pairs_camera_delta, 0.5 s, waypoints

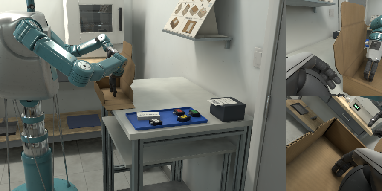R -164 -19 1714, -1 95 31, -25 -30 92, 67, tips 16 4 124, 21 88 125, 5 85 125. L -194 -186 1894, -16 92 -37, -94 -4 33, 21, tips 15 -29 124, 21 -65 126, 4 -65 125. Base. Camera 1442, 1 -95 -30

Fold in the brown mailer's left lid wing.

R: position x=+0 y=+13 z=+1 rotation rx=-0.4 ry=+0.0 rz=+0.4 grip=-2 thumb thumb_x=-1 thumb_y=+3 thumb_z=+1 index index_x=+0 index_y=-1 index_z=+0 middle middle_x=+0 middle_y=+2 middle_z=+1 | L: position x=+61 y=-2 z=+8 rotation rx=-13.2 ry=-21.6 rz=+0.6 grip=+1 thumb thumb_x=+0 thumb_y=+0 thumb_z=+0 index index_x=+0 index_y=+0 index_z=+0 middle middle_x=+0 middle_y=+0 middle_z=+0 | base forward=+0 left=+0 turn_left=+0.0
